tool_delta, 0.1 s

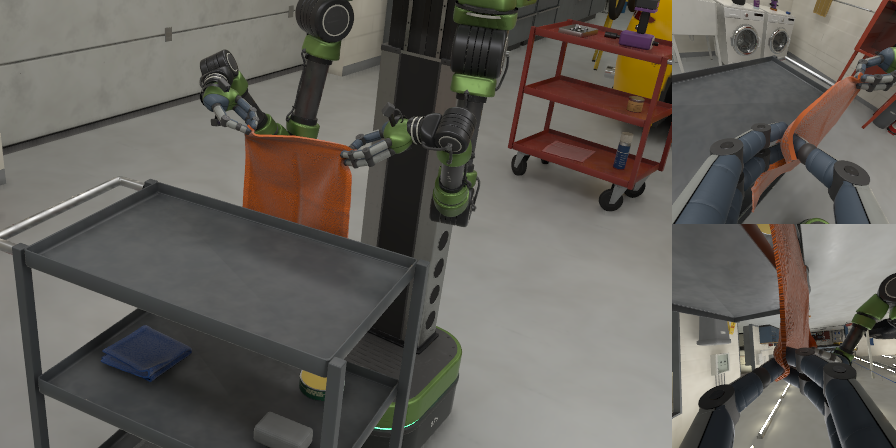R -152 601 1697, 65 36 -67, 71 0 70, 0, tips 0 -8 145, 12 2 147, -12 4 148. L 79 600 1568, -89 44 -13, -21 -14 97, 0, tips 0 8 146, 12 -4 147, -12 -3 147. Camera 1637, 4 44 90, 100 -8 0

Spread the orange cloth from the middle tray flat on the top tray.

R542470524505505502500t500526484i500480489m500478487 L470470538515492504500t500474485i500522488m500521489
